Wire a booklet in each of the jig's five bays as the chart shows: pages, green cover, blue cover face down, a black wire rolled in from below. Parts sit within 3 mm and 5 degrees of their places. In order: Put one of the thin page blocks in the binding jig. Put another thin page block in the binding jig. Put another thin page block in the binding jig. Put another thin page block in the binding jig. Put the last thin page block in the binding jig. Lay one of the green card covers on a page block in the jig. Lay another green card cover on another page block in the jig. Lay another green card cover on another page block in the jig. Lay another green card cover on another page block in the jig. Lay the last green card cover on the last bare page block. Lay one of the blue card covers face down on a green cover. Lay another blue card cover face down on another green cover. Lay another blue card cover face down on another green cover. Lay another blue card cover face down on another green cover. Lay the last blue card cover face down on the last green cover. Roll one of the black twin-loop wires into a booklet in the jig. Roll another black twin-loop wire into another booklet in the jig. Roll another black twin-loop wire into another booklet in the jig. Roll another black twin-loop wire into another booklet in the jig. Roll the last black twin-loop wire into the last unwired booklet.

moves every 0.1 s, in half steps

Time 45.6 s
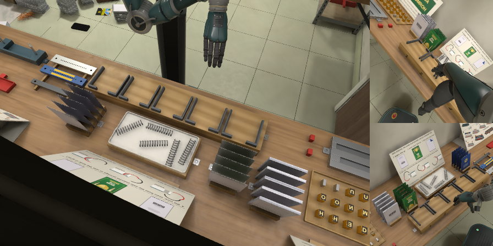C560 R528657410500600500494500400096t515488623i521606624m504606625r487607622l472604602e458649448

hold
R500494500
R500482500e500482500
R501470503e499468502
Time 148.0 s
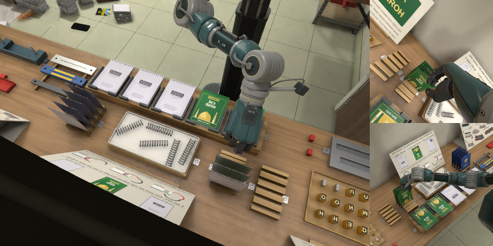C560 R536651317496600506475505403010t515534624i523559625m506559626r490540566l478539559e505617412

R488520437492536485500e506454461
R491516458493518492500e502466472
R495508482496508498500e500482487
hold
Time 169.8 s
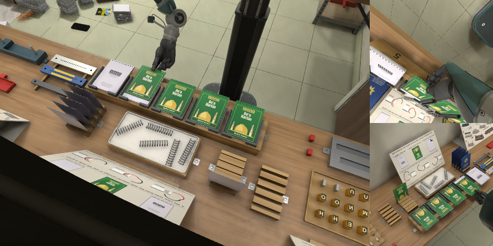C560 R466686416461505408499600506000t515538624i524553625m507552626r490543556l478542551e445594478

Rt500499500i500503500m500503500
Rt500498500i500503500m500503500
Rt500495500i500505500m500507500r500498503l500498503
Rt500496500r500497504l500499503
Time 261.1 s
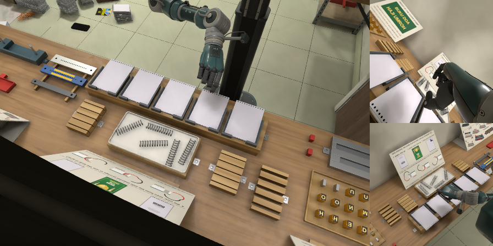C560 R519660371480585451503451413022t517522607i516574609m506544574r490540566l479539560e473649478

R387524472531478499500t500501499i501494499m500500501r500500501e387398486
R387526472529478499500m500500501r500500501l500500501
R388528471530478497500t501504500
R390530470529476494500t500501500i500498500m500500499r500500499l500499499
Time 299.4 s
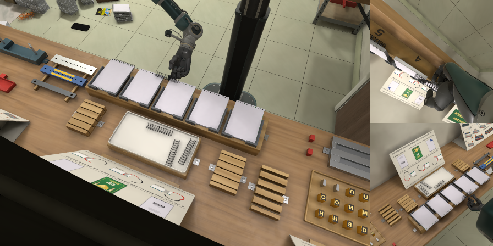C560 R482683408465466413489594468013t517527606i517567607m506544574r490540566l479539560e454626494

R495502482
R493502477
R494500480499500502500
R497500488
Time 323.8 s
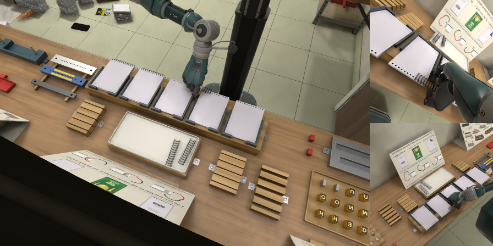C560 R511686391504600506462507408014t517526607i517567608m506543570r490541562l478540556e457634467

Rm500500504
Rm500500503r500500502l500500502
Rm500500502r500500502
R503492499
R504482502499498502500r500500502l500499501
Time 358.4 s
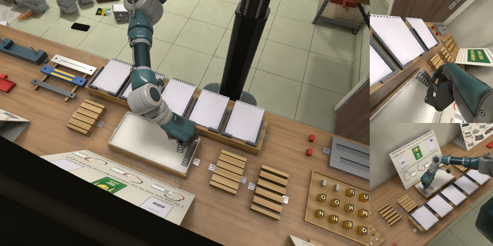C560 R498679335499598483600500490007t517531606i518562608m507543569r491541561l479540555e467618422

R581480572501438498500
R583488573503438499500
R582492575503436499500e509502491
R582496575501436498500e513502486
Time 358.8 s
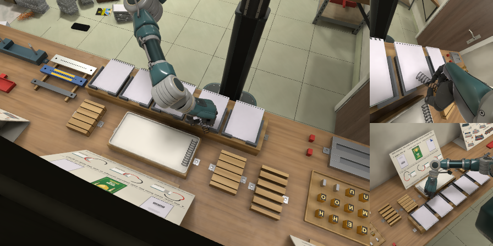C560 R513676349505599484595500530007t517531606i518562608m507543569r491541561l479540555e467618422

R582498575501436498500e519506483
R584502575502434501500e528510478
R583508573502434501500e534510476
R575512569503440499500e535512477
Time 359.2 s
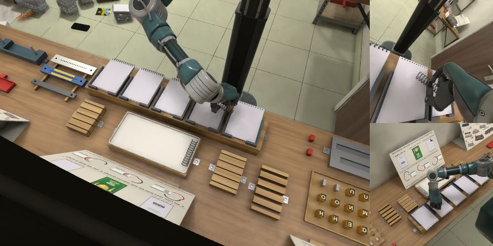C560 R533677367513599489566500575007t517531606i518562608m507543569r491541561l479540555e472620418

R565516564501446498500e534512481
R546516548500462500500
R528510529500478500500
R514506513502490501500
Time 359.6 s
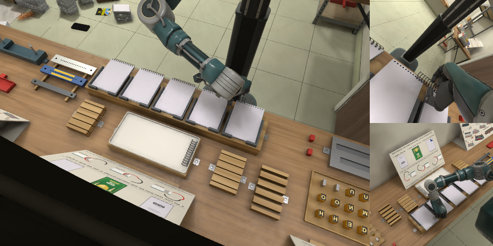C560 R543680377515599493542500591007t517531606i518562608m507543569r491541561l479540555e477622415

R505502504
hold
hold
hold
hold
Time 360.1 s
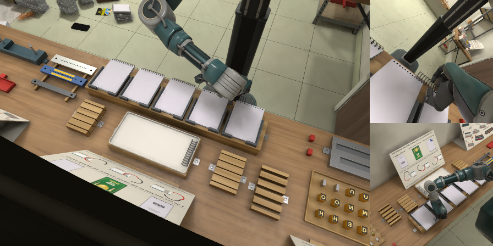C560 R544681378515599494539499592007t517531606i518562608m507543569r491541561l479540555e478622415

R504504500
R504510500
R506516501
R506520501
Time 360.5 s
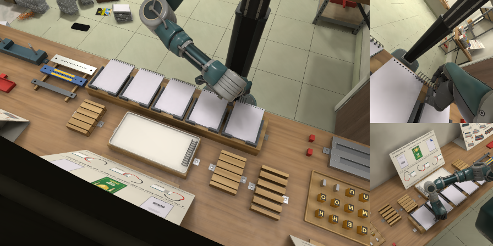C560 R544682378515599494539499592007t517531606i518562608m507543569r491541561l479540555e478623415

R504516500500498500500
R504510502
Rt501500500i500499500
Rt500499500i500501500
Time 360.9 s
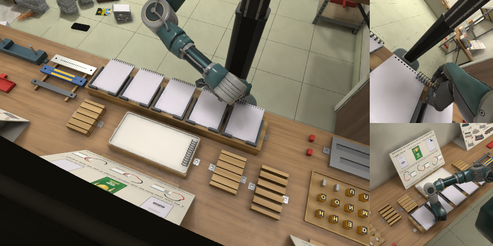C560 R545685378516599495538499592007t518531606i518562608m507543569r491541561l479540555e480624415

Rt500498500
Rt500498500i500502500
Rt500497500i500503500
Rt499496500i499506500m500500503r500500502l500500502
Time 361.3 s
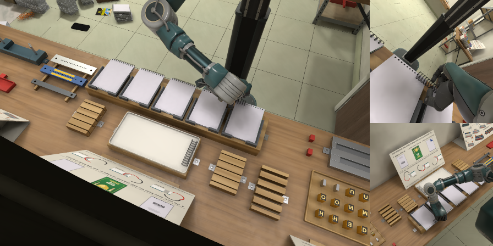C560 R545685378516599495539499592010t518529606i518564608m507543569r491541561l479540555e480624415

Rm500500504
Rm500500504r500499503
Rm500500503r500500502l500500502
Rr499500502
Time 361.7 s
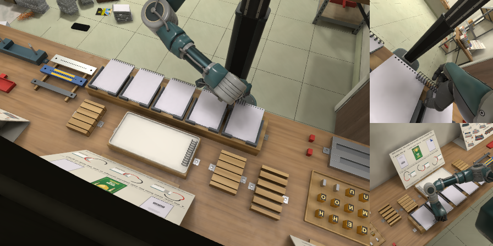C560 R545685378516599495539499592016t517525606i517569608m507543573r491540564l478540558e480624415

R502492501r499500502l500500502
R504484502497500501500
R505474507488502507500r500500501
R508468515473504514500t500502500i500497499l501499501
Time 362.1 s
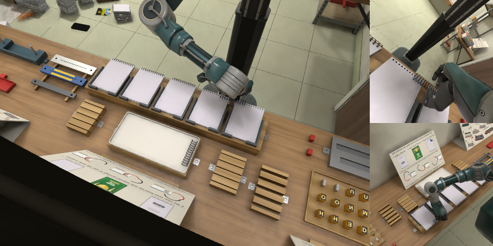C560 R545682378513599491539503592016t517525606i517569608m507543574r490540566l478540559e478623415

R510472525454504522500m500500499r500500499l501500500
R512482530439504531500i500498500m499500500r501500500
R515492529433506532500t500501499i500498499r500500499l500500499
R515498525432506532500t500501500i500500501m500500501r500500501l500499500
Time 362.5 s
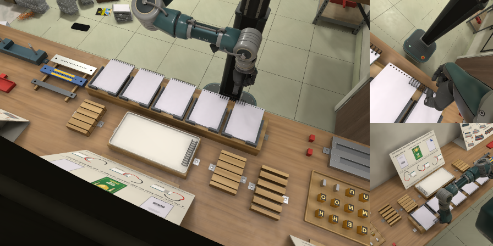C560 R546678383489584446536554577012t517527606i517566607m506543574r490540566l479539559e472620418

R514502522429506533500i500501500
R511506519429506533500i500501500l500500501
R509508513430506531500
R508512511430506531500
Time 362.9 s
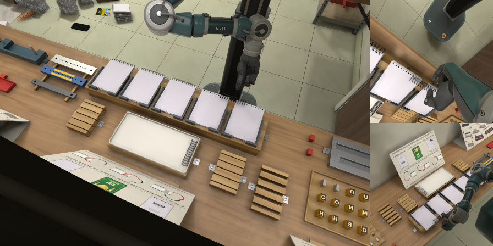C560 R547678385473548416522588543012t517528606i517567607m506543574r490540567l479539560e479625416

R507516508427506532500r500500499e564556500
R505520503427506532500e559576530
R502524496432506532500e547582554
R497528492437504530500e538572560
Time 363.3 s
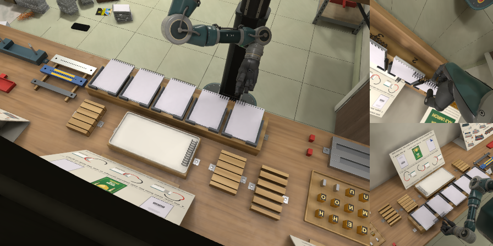C560 R547680384464486408498599486013t517528606i517567607m506543574r490540566l478539560e492639421

R496524489452502521500e525552550
R496518489471502515500e514532536
R497512492487502509500e507516519
hold
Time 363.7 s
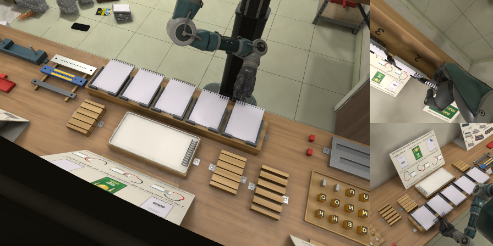C560 R546683383465465413489594467013t517528606i517567607m506543574r490540566l478539560e495647429

hold
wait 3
R500502500
hold
hold
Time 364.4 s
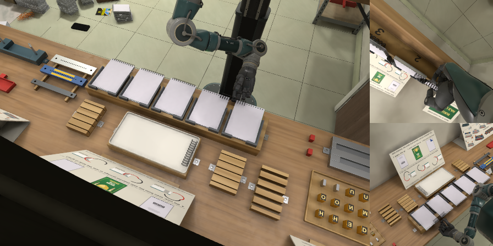C560 R546683383465466413489594468013t517528606i517567607m506543574r490540566l478539560e495647429

hold
R500500496
R498502490501502503500e497506512
R493502483e492510521
R490504480501504503500e491510523
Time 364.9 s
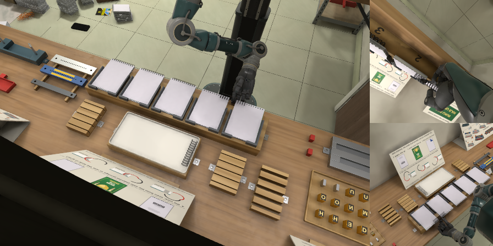C560 R545683381465466413488594468013t517528606i517567607m506543574r490540566l478539560e494648431

R493502481e494508517
R497500488e494506513
hold
hold
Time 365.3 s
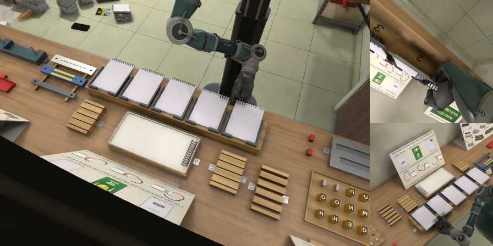C560 R543684377464466413487594469013t517528606i517567607m506543574r490540566l478539560e494650434

R502500501
hold
Rt501503500i500498500
Rt501505500i501495500
hold
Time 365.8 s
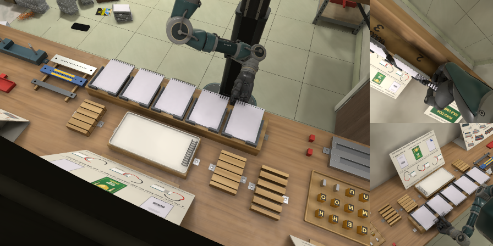C560 R543684377464466413487594468008t518531606i518564608m506543574r490540566l478539560e493650434

Ri500495500
Ri500495500
Rt500501500i500495500
Rt500502500i501495500
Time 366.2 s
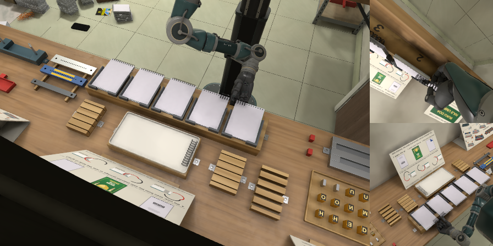C560 R543684377464466413487594468003t518533606i518558608m506543574r490540566l478539560e493650434

Rt500503500i501495500
Rt500499499i500499499
Rt500501498i500499498m500500498r500500498l500500498
Ri500499498m500500497r500500497l501500497
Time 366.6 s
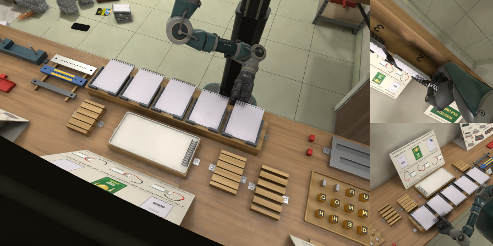C560 R543684377464466413487594468002t517533606i518557607m506543573r490540565l478539559e493650434

R504494502t500503499i500498499m500500497r500500497e498502508
R505488504m500500497r500500497l501501498e496506513
R502482510504500500500m500500497r500501498l500501498e489506519
R496476513511500496500e481500517
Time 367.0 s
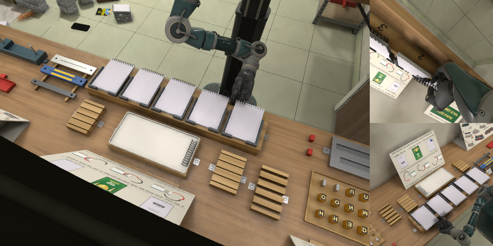C560 R543681379464468412487595471002t517534606i518558608m507543569r490541562l479540556e492651436

R482480518525500490500r500501499
R467488522544500483500
R458490522553500481500
R453492520554500479500
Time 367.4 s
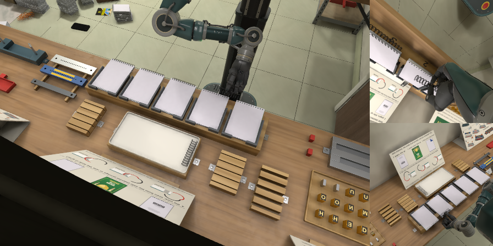C560 R536679383462503408500600503002t517534606i518558608m507543569r490541561l479540555e482647441

R460494519549500481500
R468494516541500484500
R480496510530500488500
R488498507519500493500
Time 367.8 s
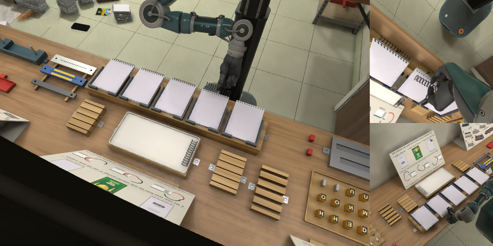C560 R529680386464532412512595530002t517534606i518558608m507543569r490541561l479540555e472642444

R496500505508502497500
hold
hold
R504506506499500497500
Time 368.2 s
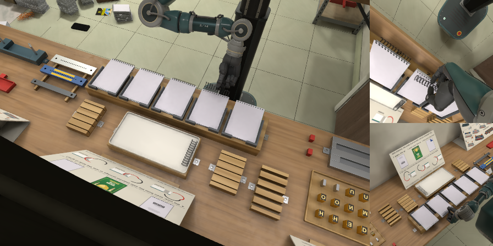C560 R529680386464534413513594532002t517534606i518558608m507543569r490541561l479540555e471641444

R506512512499498493500
R507522519498498490500
R506532520499498488500
R507536514503498490500
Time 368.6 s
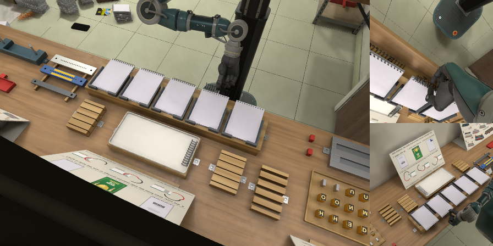C560 R530686390468536413520593531002t517534606i518558608m507543569r490541561l479540555e469641449

R504534506503498493500
R500522496
R497510488503500499500
R498502486
